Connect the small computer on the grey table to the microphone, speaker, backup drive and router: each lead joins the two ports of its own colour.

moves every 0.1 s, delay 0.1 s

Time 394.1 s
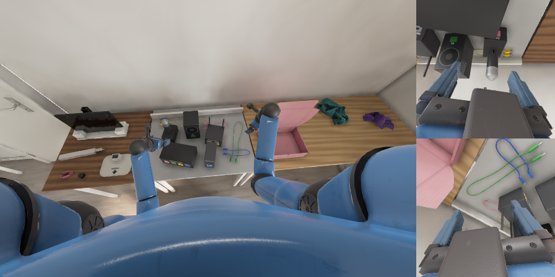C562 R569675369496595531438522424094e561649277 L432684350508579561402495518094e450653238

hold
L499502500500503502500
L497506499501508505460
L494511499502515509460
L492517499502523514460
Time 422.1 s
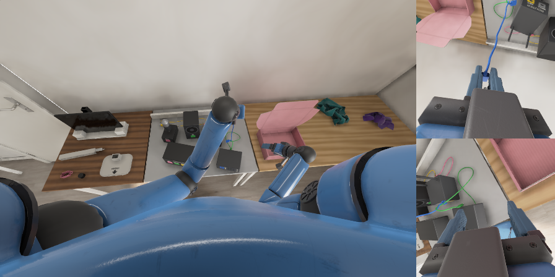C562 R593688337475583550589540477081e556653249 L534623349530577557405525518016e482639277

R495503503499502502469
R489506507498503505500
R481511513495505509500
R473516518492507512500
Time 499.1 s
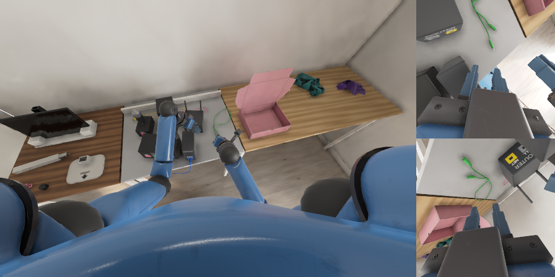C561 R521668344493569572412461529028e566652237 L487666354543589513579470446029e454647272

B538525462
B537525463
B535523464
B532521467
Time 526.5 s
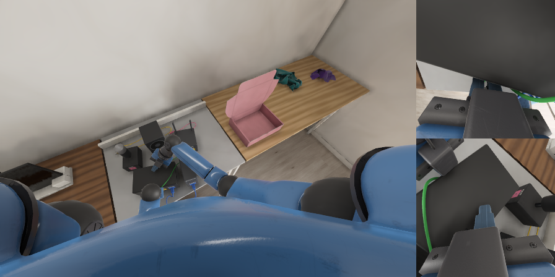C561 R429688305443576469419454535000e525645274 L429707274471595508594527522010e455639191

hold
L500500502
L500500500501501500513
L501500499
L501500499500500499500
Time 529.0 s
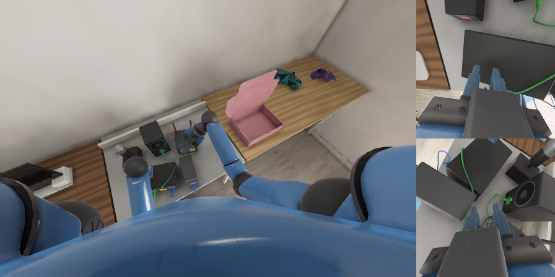C562 R472669327438572470426458553029e543648276 L423676294472595511594526520023e455650215

R552500504500516498500 L496487538508501496500
R551501504498517497500 L495485535508501495500
R548502509496518496500 L493484531508502495500
R543503514495518496500 L492483527508502495500
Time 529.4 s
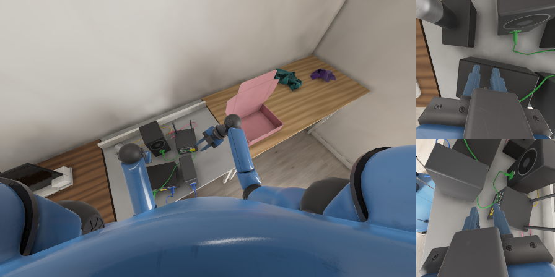C562 R497669330435575487442462572029e554652265 L421670313480595525596515522023e451653233

R531503515495514497500 L494486519506501495500
R518503512496509498500 L496490510504501497500
R508501507498505499500 L497495504
R502500502499502499500 L499498501501500500500
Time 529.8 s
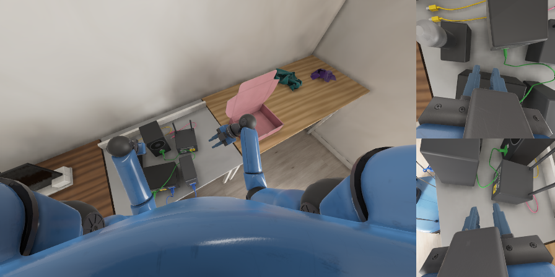C562 R509670336435576494455469584029e555652265 L418664320485593533597508521023e450653238

hold
hold
hold
hold
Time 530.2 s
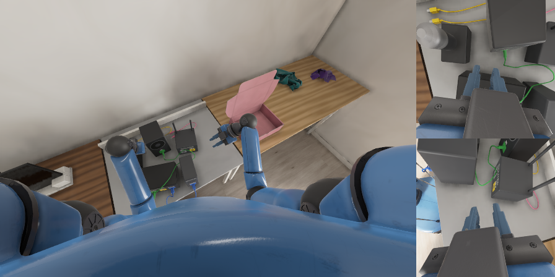C562 R510670336436577494456470585029e555652265 L418664321485593533597508521023e450653239

R499500500
R499500500
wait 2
B500500503
B500501510
B500503520
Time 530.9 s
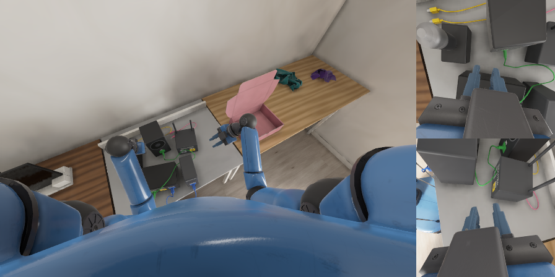C562 R509670337436577494456470585029e555652265 L418664321485593533597508521023e450653239

B500504531
B500505541
B499506550
B499507557
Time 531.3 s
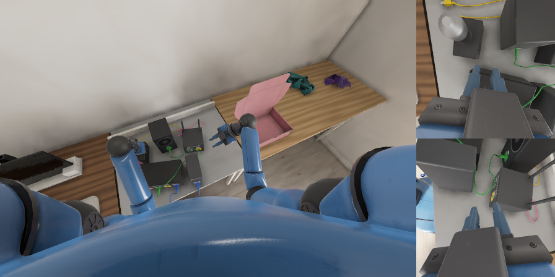C562 R509670336436577494456470585029e555652265 L418664321485593533597508521023e450653239

B499508564
B499509570
B499509574
B499509576
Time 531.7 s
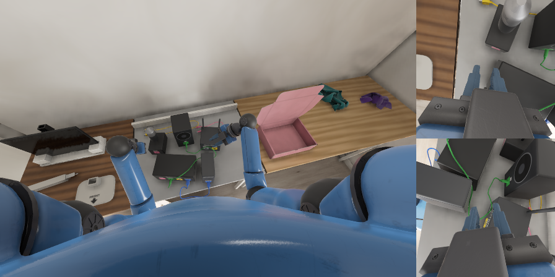C562 R509670336436577494456470585029e555652265 L418664321485593533597508521023e450653239

B499509577
B499509576
B499509574
B499509571
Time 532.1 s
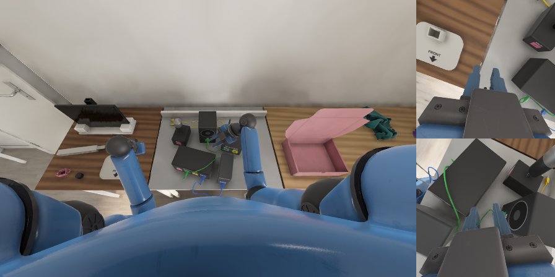C562 R509670336436577494456470585029e555652265 L418664321485593533598508521023e450653238

B499508566
B499507560
B500506553
B500505544
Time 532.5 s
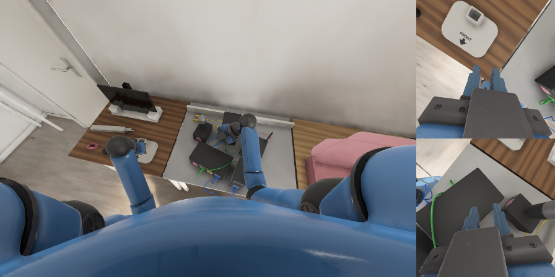C562 R509670336436577494456470585029e555652266 L418664321485593533598508521023e450653238

B500504534
B500503524
B500502514
hold
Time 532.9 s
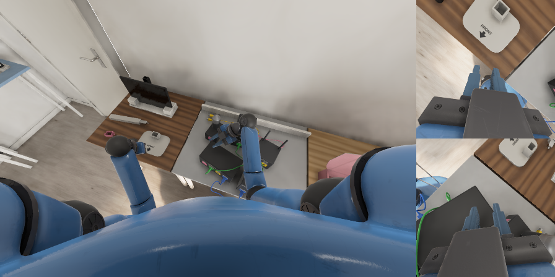C562 R509670337436577494456470585029e556652265 L418664321485593533598508521023e450653239

hold
hold
hold
hold
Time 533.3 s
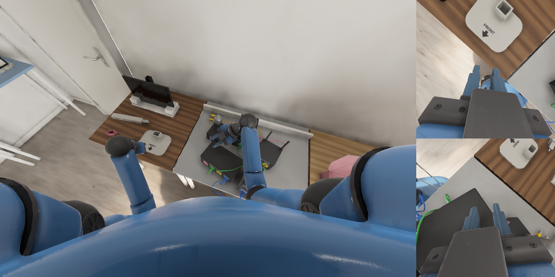C562 R509670337436577494456470585029e555652265 L418664321485593533597508521023e450653239

hold
R506500506501502499500
R514500513501505498500
R525502523500510498500
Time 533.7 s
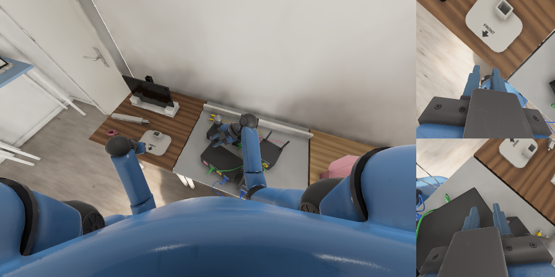C562 R510670338436577496457469585029e556652265 L418664321485593533597508521023e450653239

R535503530500513498500
R540499531498517500500
R542492529495521502500
R542484522493525502500
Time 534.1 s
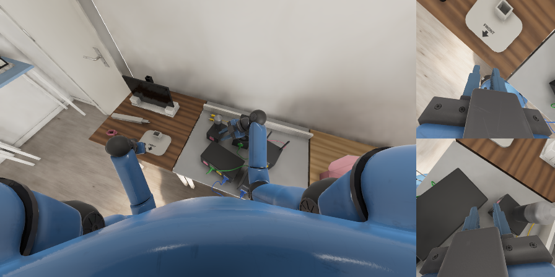C562 R524670350438578507474471592029e558651270 L418664321485593533597508521023e450653239

R541478517492528500500
R542481516493529496500
R545488518495527492500
R549494520497521491500
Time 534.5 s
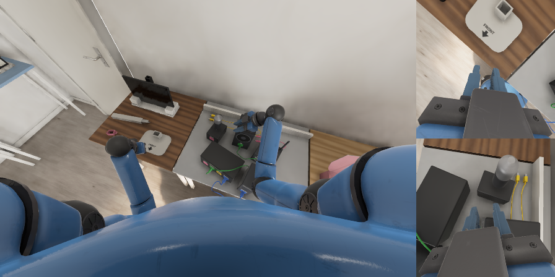C562 R543663359445580523514482597029e562650274 L418664321485593533597508521023e450653239

R552497522498515491500
R552500523499509492500
R551503522499503494500
R550509518497498495500
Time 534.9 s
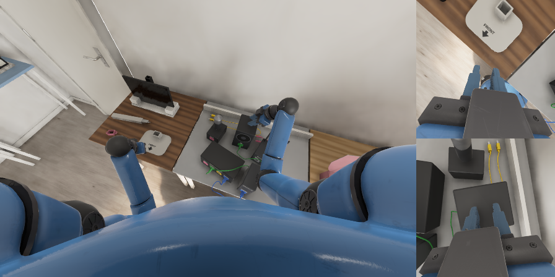C562 R566661369462587532536482592029e567647282 L418664321485593533597508521023e450653239

R547517514496495496500
R537529507494494498500
R528541500493494499500
R519549496492496499500
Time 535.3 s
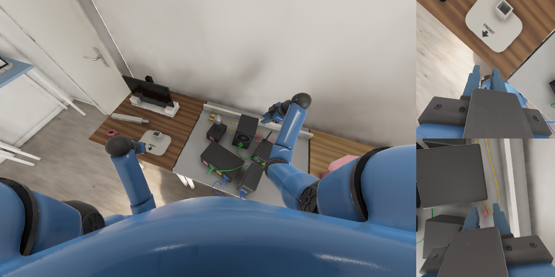C562 R586669375465590524530487594029e576641291 L418664321485593533597508521023e450653239

R512553495492497499500
R507552497494498498500
R506548498495499498500
R504537500497500498500
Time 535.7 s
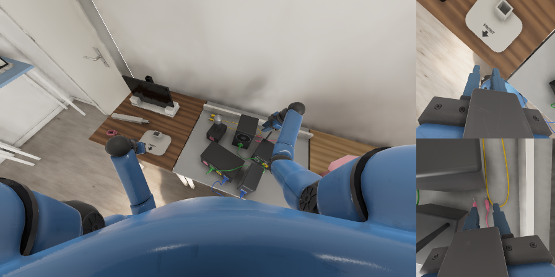C562 R593691374465593512525497597029e579639295 L418664321485593533597508521023e450653239

R503523501
R501510500499500499500
R500502499
hold
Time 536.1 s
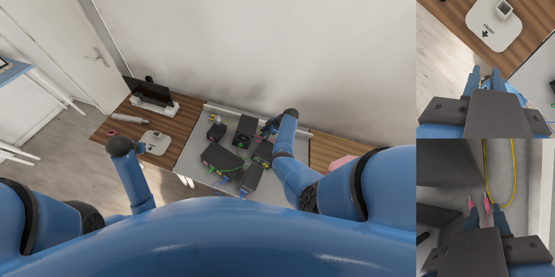C562 R594703373467594508525500597029e580637297 L418664321485593533597508521023e450653238

hold
R499504500
R499509499
R499514498501500500500
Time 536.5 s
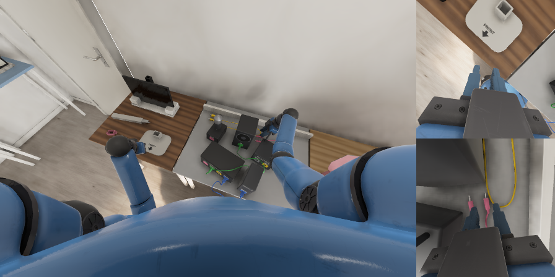C562 R594704373467594508525500597029e580637297 L418664321485593533597508521023e450653239

R498518498
R498519498
R499516499
R500510500
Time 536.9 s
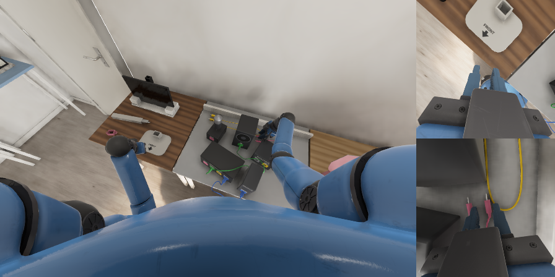C562 R593711373467594509525500597029e580637297 L418664321485593533597508521023e450653239

R500506500
hold
hold
hold
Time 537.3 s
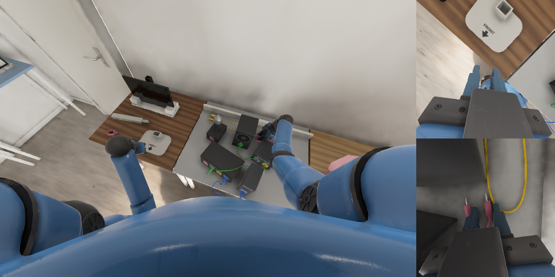C562 R593715373467594509525500597029e580636298 L418664321485593533597508521023e450653239

hold
R500500500500500500471
hold
hold
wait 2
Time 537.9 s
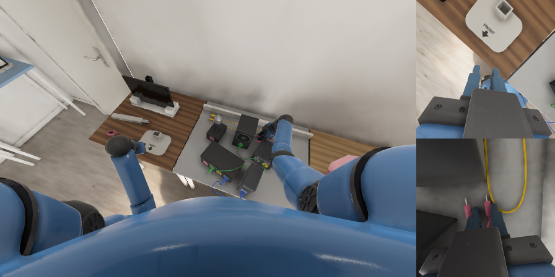C562 R593715373467594509525500597011e580636298 L418664321485593533597508521023e450653239

hold
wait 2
R500495500
R500488500
R500477500501502501500
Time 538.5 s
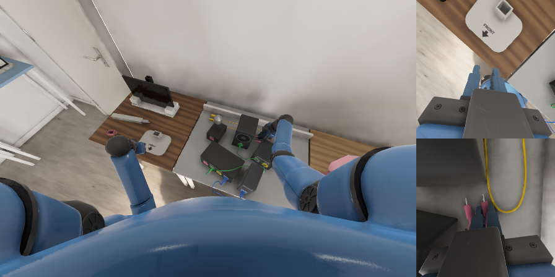C562 R593714373467594509525499597010e580636298 L418664321485593533597508521023e450653239

R501466501503505503500
R502456503504509505500
R502449506505512507500
R500446508505513508500
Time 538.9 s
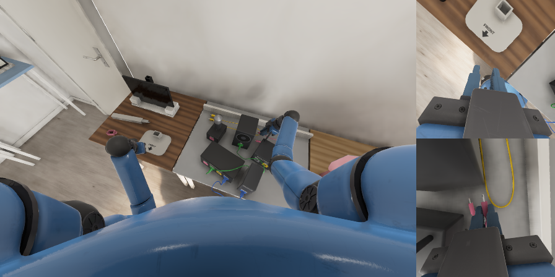C562 R594700374464592516533497594010e579639293 L418664321485593533597508521023e450653239

R498445510505512508500
R496445510505511508500
R495444509504511509500
R494444506505510509500
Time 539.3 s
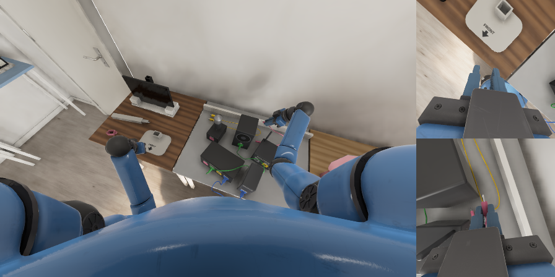C562 R592672378458585531552494585010e580640291 L418664321485593533597508521023e450653239

R493444503506509509500
R493445498507509510500
R493445493508508510500
R493446487508508511500
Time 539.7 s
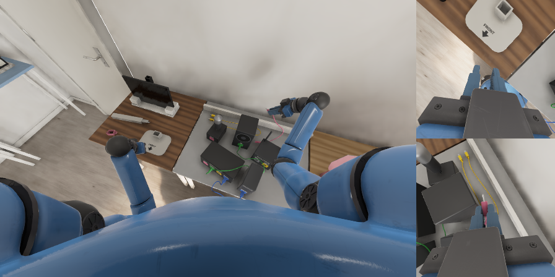C562 R590648378452575546565495576010e581640290 L418664321485593533597508521023e450653239

R492447483508507512500
R491448479508506512500
R490450476507506512500
R487453474506505514500
